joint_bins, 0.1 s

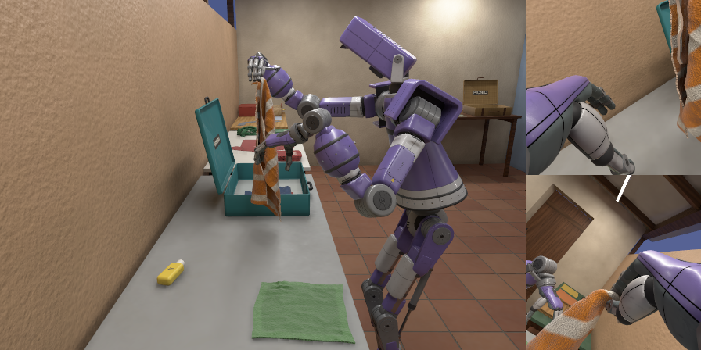R joints 96 17 -13 58 105 -93 -47, 544 -68 627, 6 71 -70, -3 71 71, 0, tips 16 46 121, 19 61 126, 4 57 124, -13 52 122. L joints 44 28 1 123 49 -93 17, 486 179 373, 18 -31 -93, -93 24 -26, 80, tips 15 1 125, 21 -94 126, 4 -94 125, -12 -95 122. Torso joints 506. Base. Camera 475 1388 683, 4 -96 -28, -100 -3 -2

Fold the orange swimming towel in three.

128 128 128 128 128 128 128 0 128 128 128 128 128 128 128 128 128 128 128 128 128 128 128 128 128 128 128 212 128 128 128 128 128 128 128 128 128 128 128 128 128 128 128 128
